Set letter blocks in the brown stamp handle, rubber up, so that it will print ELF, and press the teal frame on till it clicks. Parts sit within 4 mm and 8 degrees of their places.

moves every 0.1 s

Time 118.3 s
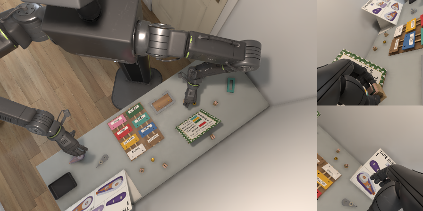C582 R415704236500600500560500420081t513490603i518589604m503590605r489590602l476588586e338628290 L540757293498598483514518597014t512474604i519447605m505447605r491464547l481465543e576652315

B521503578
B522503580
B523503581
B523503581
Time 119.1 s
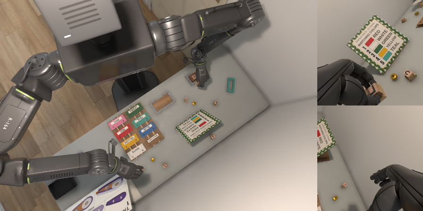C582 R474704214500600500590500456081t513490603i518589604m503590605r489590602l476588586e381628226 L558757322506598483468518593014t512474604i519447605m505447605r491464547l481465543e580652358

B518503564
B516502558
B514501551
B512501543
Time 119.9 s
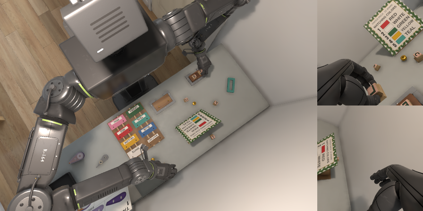C582 R504704214500600500598500478081t513490603i518589604m503590605r489590602l476588586e415628202 L562758338510598485447518583014t512474604i519447605m505447605r491464547l481465543e574652380

hold
hold
hold
hold
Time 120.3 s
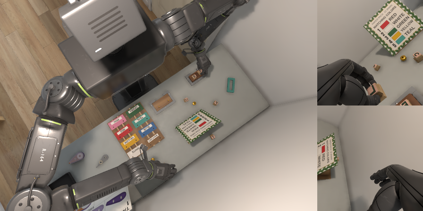C582 R504704214500600500598500478081t513490603i518589604m503590605r489590602l476588586e415628202 L562757338510598485447518583014t512474604i519447605m505447605r491464547l481465543e574652380

L499507502500499500500
L498515504
L497526506500498500500
L497532507500497500500
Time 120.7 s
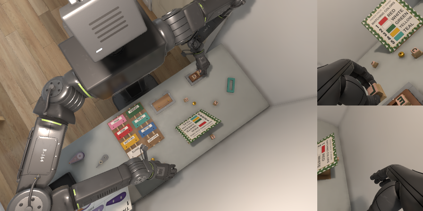C582 R504704214500600500598500478081t513490603i518589604m503590605r489590602l476588586e415628202 L562764339510598485446518582014t512474604i519447605m505447605r491464547l481465543e572656381

L497531507
L498526506500498500500
L498516503
hold
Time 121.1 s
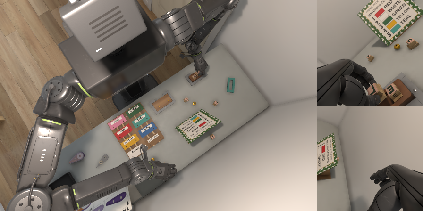C582 R504704214500600500598500478081t513490603i518589604m503590605r489590602l476588586e415628202 L561772341510598485444518581014t512474604i519447605m505447605r491464547l481465543e567664383

L499501501
hold
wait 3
L500502500
L501506501500499501500
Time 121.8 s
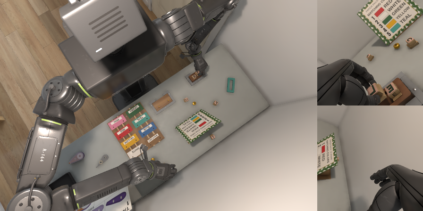C582 R504704214500600500598500478081t513490603i518589604m503590605r489590602l476588586e415628202 L561773341510598486444517581014t512474604i519447605m505447605r491464547l481465543e567665383

L501510501
L500513501t503483494
L499512500
L499509500
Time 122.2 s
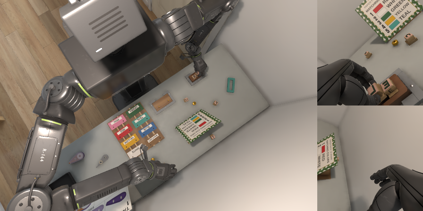C582 R504704214500600500598500478081t513490603i518589604m503590605r489590602l476588586e415628202 L562777341509599485443517581014t513474604i520447605m505447605r491464547l481465543e565668384

L498505502
L497502503
L498502502502500501500
L500503500505500503500
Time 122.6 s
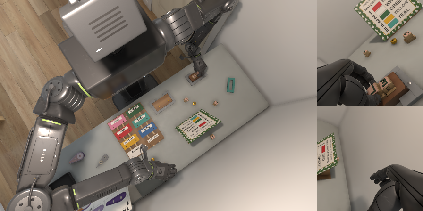C582 R504704214500600500598500478081t513490603i518589604m503590605r489590602l476588586e415628202 L561778341509599486443517581014t513473604i520447605m505447605r491464547l481465543e564669384

L501505497509500506500
L501505496510500507500
L500504495509500507500
L499502496506500505500
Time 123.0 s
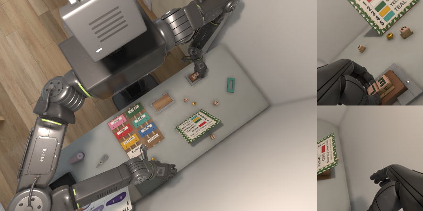C582 R504704214500600500598500478081t513490603i518589604m503590605r489590602l476588586e415628202 L562780340501600498443502582014t514473604i520447605m505447605r491464547l481465543e566668382

hold
hold
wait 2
Lt501492498i500504499m500504499
Lt501500500i500501500m500501500
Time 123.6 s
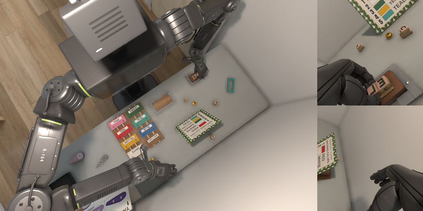C582 R504704214500600500598500478081t513490603i518589604m503590605r489590602l476588586e415628202 L562780340499600499442500582014t513474604i520447605m505447605r491464547l481465543e567668382

Lt500501500i500499500m500499500
Lt500501500i500498500m500498500
Lt500501500i500497500m500498500
Lt500502500i500497500m500497500
Lt500505500i500496500m500496500r500502502l500501503
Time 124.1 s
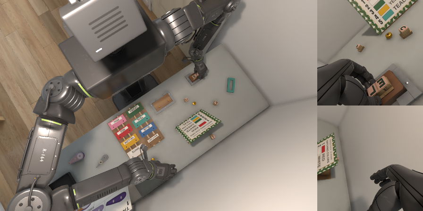C582 R504704214500600500598500478081t513490603i518589604m503590605r489590602l476588586e415628202 L561780340499600499442500582020t513476605i520443605m505444605r491464547l481465543e567668382

Lr501502503
Lr500501505l501501505
Lm500499500r500501504l501500503
L499494501r500500502l500500502
